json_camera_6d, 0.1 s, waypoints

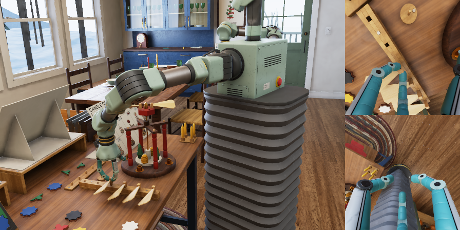R 302 -250 1822, 3 95 30, 96 6 -29, 44, tips 0 -30 146, 26 15 147, -26 15 147. L -247 248 1260, 4 94 34, 32 -34 88, 79, tips 0 116 124, 12 -6 149, -12 -6 148. Base. Camera 672, -3 -95 -30
{"right": {"position": [0.302, -0.250, 1.822], "rotation": [0.292, -0.293, 0.910, 0.956, 0.056, -0.288], "gripper": 0.044, "thumb": [0.000, -0.030, 0.146], "index": [0.026, 0.015, 0.147], "middle": [-0.026, 0.015, 0.147]}, "left": {"position": [-0.247, 0.248, 1.260], "rotation": [-0.945, -0.076, 0.318, 0.324, -0.338, 0.883], "gripper": 0.079, "thumb": [0.000, 0.116, 0.124], "index": [0.012, -0.006, 0.149], "middle": [-0.012, -0.006, 0.148]}, "base": [0.000, 0.000, 0.000]}

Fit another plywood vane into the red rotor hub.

{"right": {"position": [0.303, -0.250, 1.822], "rotation": [0.292, -0.295, 0.910, 0.956, 0.057, -0.288], "gripper": 0.044, "thumb": [0.000, -0.030, 0.146], "index": [0.027, 0.015, 0.147], "middle": [-0.026, 0.015, 0.147]}, "left": {"position": [-0.243, 0.186, 1.251], "rotation": [-0.948, -0.074, 0.310, 0.316, -0.339, 0.886], "gripper": 0.063, "thumb": [0.000, 0.116, 0.124], "index": [-0.001, -0.006, 0.144], "middle": [0.001, -0.003, 0.143]}, "base": [0.000, 0.000, 0.000]}
